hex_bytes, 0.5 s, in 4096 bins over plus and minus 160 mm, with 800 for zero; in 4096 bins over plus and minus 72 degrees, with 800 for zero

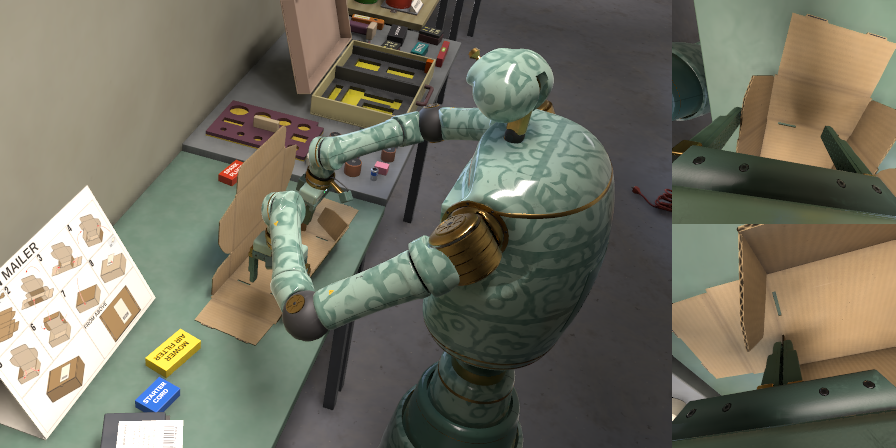R 63 1268 1660, -14 99 7, -42 0 -91, 2. L 4 1252 1386, 0 100 -1, -91 1 41, 110. Base. Camera 2115, 7 61 79, 99 -11 0

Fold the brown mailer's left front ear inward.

800800800800800800FFF785A7781D800800800000800800800
